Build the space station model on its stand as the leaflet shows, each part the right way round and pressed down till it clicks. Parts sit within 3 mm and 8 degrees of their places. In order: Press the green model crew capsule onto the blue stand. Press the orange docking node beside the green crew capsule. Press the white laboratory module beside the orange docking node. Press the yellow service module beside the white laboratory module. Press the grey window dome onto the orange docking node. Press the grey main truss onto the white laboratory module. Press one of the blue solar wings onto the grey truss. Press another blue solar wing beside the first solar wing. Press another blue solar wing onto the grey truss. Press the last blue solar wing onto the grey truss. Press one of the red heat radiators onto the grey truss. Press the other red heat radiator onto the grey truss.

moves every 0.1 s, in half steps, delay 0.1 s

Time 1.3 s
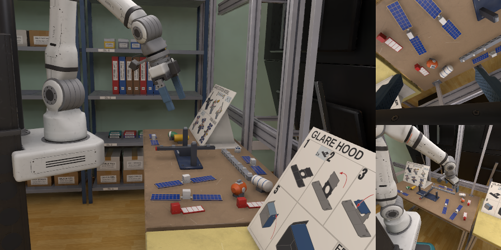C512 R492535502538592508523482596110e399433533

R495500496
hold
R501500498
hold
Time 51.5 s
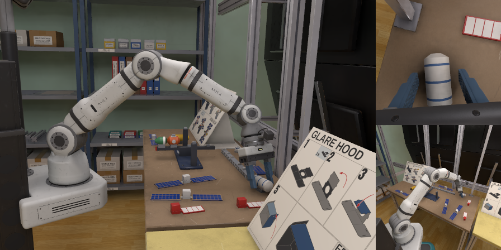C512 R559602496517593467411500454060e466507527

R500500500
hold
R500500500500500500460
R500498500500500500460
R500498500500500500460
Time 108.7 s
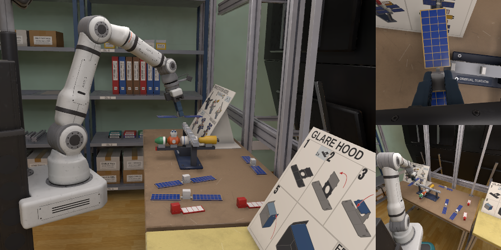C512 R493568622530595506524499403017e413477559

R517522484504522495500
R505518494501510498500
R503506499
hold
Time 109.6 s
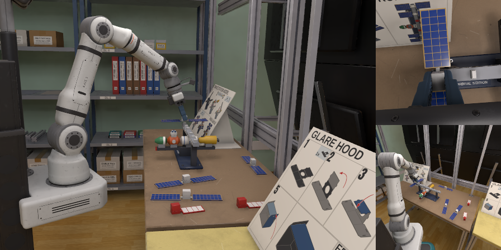C512 R496572618532595505514500401017e415478560

R503504499
R503504499
R500506500
R497508501
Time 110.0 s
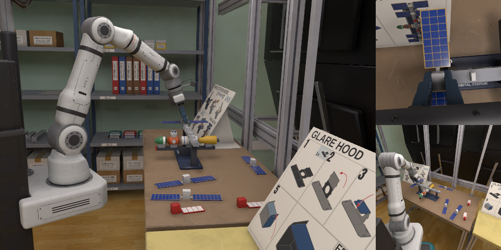C512 R497573618532595504514500401017e416478560

R500510500
R500508500
hold
R500504500
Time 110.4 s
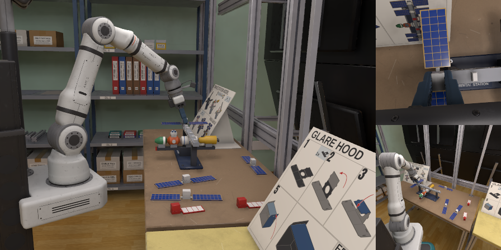C512 R497574618532595504514500401017e416478560

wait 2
R500512500
R500518500
R500522500
R500526500
R500528500
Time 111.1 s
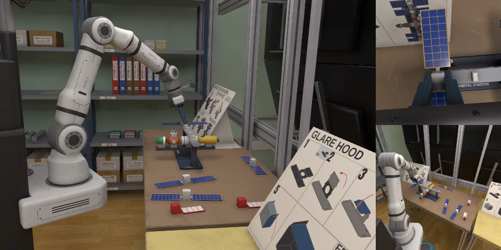C512 R497575618532595505514500401017e416478561

hold
R500520500
R500512500
R500504500
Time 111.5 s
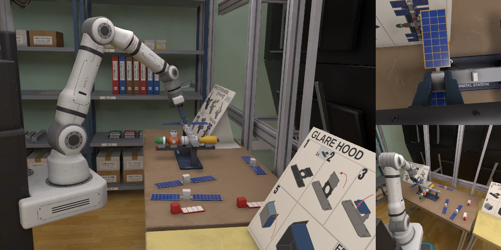C512 R497575618533594505514500401017e416478560

R500498500
R500496500
R500494500
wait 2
R500498500
R500500500499500502517
hold
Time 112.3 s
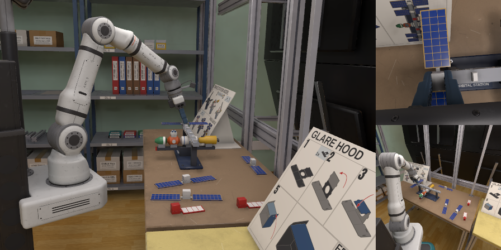C512 R497575618532595505514500401017e416478560

hold
hold
hold
hold
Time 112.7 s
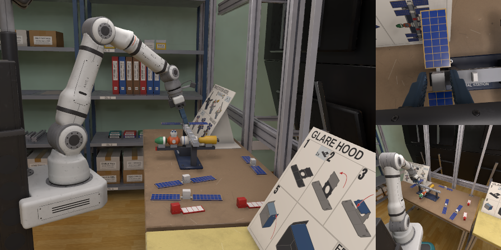C512 R497575619532595504514500401034e416478560

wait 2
R497472496500502500500
R496448489502508501508
R510450461503526504500
R532474431501544507500
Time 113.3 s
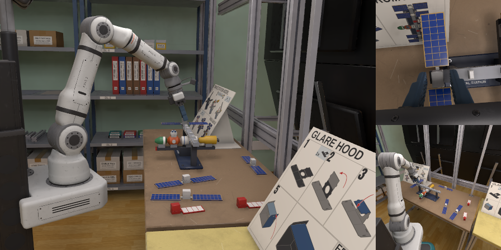C512 R496568617531595504509501400034e414477557

R547492414500556509500
R550502411500562509500
R557510412499562506500
R566518415497562505500
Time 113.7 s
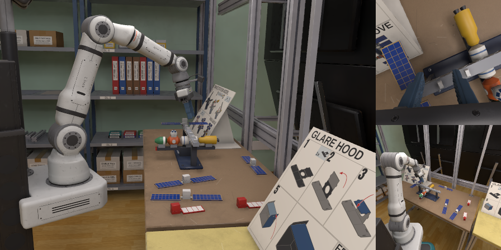C512 R506566599524597492468501405042e420478556

R577524420495562502500
R590530426494562499500
R601538436493560496500
R610544443493556496500
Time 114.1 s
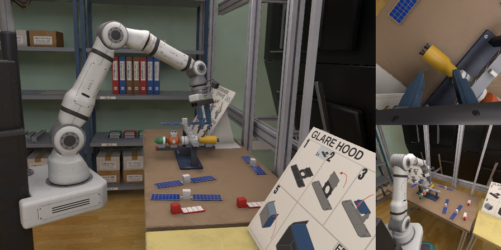C512 R520571585517597481434498425042e432483557

R614550449492554494500
R614550454492552494500
R611548456491548491500
R604546460491544491500
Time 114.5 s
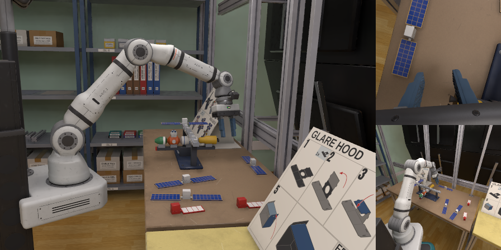C512 R547582572509595469408496462042e460504561

R582536469493534492500
R556526481495522493500
R529510492496510494500
R510502498499504497500
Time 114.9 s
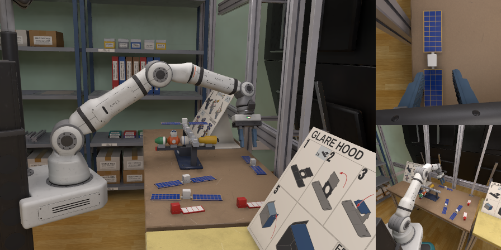C512 R562589566506593463401500484042e471518562

hold
R500500500
R501504498
R503518490500502500500
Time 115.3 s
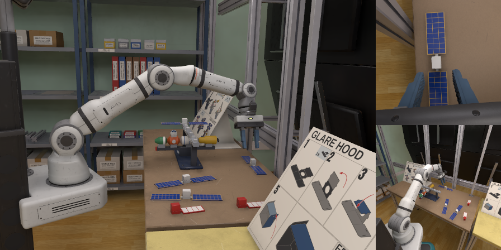C512 R563589566506593463401500485042e472519562

R507536481500504500500
R508550475499504502500
R506552474499504502500
R503544479
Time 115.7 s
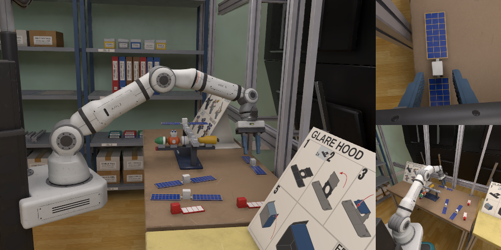C512 R564597562504593462401499487042e475522560

R501534485
R502520492
hold
R500500500
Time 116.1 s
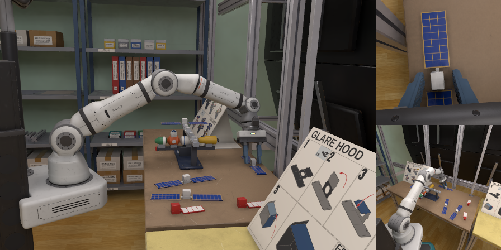C512 R565603560504593462401499488042e476524560

hold
R500498500500500500460
R500498500500500500460
R498500499500500500460
R498500499500500500465
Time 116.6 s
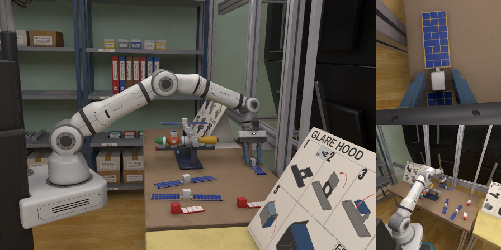C512 R565603560504593462401499488031e476524560

hold
hold
hold
hold
R500472500
